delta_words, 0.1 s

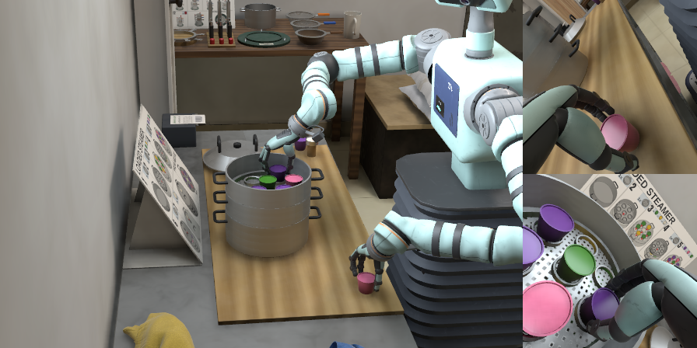R 52 825 1693, 0 100 0, -100 0 5, 34, tips 12 14 104, 18 61 105, 3 61 105. L 254 953 1401, 0 100 0, 46 0 -89, 57, tips 13 -5 105, 18 -74 105, 3 -74 105. Base. Camera 999, 1 44 90, 100 -1 0

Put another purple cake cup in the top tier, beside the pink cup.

R right 1 ccw 1 close 14t500499500i500499500m500499500 L left 1 down 2 near 1 cw 1 close 9t500496500i500505500m500505500
